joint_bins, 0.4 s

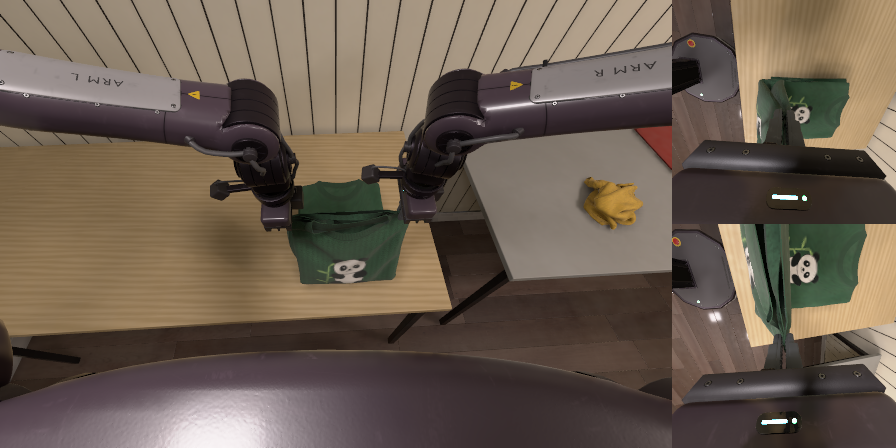R joints 116 35 -125 116 -62 1 -105, 460 -143 347, 17 0 -99, 98 5 17, 5. L joints 109 30 -117 114 -67 -1 85, 448 104 339, 16 1 -99, 99 4 16, 6. Torso joints 944. Base. Head 0 58. Camera 126 0 840, 53 0 -85, 0 -100 0

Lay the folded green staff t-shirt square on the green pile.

119 113 123 91 135 146 111 5 118 119 125 92 133 142 104 8 127 128 128 128 128 128
